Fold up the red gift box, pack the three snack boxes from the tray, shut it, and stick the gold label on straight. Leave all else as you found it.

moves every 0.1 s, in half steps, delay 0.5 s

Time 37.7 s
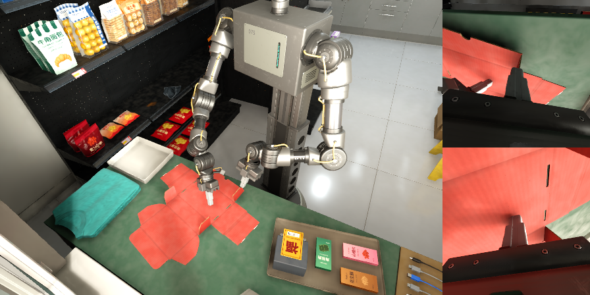C544 R471769429507589454568462437000e466682520 L507751440471595487572513432000e593696436

L454524448505500494500e448478453
L452494444501500498500
L446462439496500505500
L428456426490498510500
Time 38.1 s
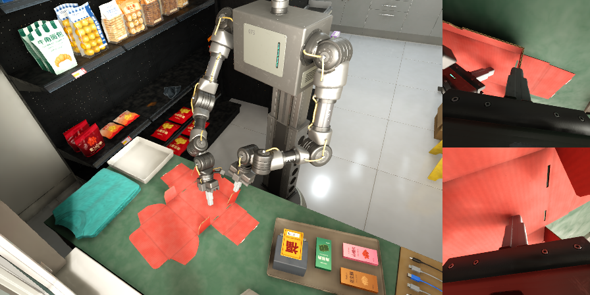C544 R471769429507588454568462437000e466682519 L499749431473596490572513432000e580697438

L416476415485498514500
L410494403482496514500
L408500399482498517500
L407500400481498518500e452448447
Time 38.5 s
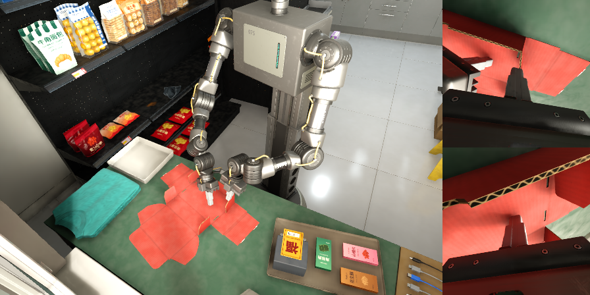C544 R471769429507589454568462437000e466682520 L490750421476597492573512432000e570693431

L409502402481498518500e444448458
L422520417484496515500
L439546434489498512500
L463578460492498507500
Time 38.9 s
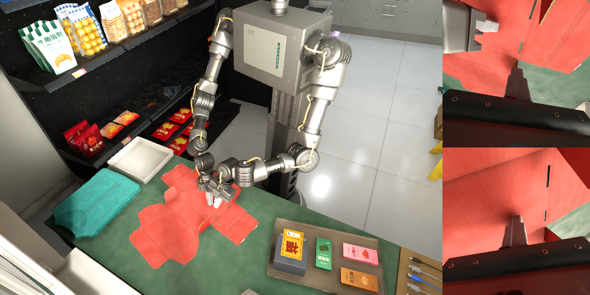C544 R471769429507589454568462437000e466682520 L475746406469593483573512432000e563685420

L481596478
L500578497
L510536510
L518498519501502498500
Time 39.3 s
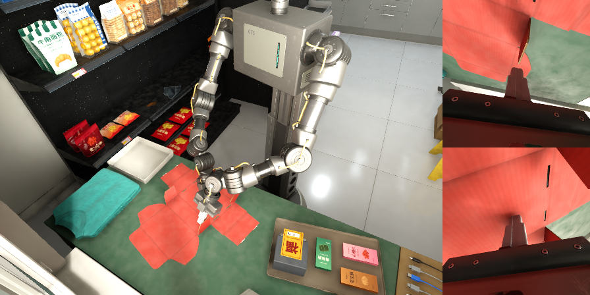C544 R471769429507589454568462437000e466682520 L458750388460587473573512432000e552677416

L527478528506502495500
R501512506 L529472532508502493500
L530468533508502493500
L529468534508502493500
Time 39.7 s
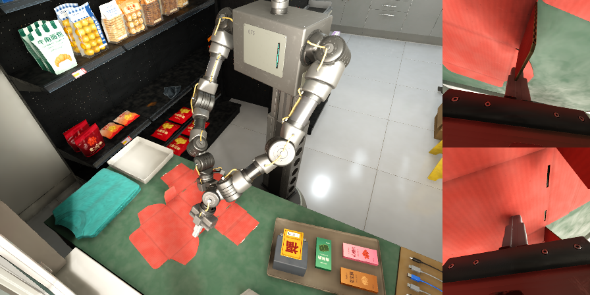C544 R471769429508589454568462437000e466682520 L456762385458586471573512433000e543675421

L530468533508502493500e537512488
L531470536508502493500
L537478538507502490500
L539488542
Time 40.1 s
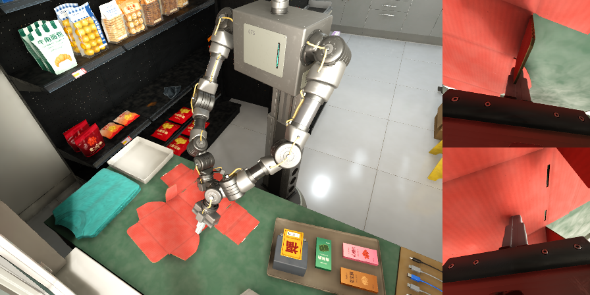C544 R471769430508589455568462437000e466682520 L460758390460588474573513432000e552679419

L542496541505502494500
L540502543
L542508541504500495500
L539516542
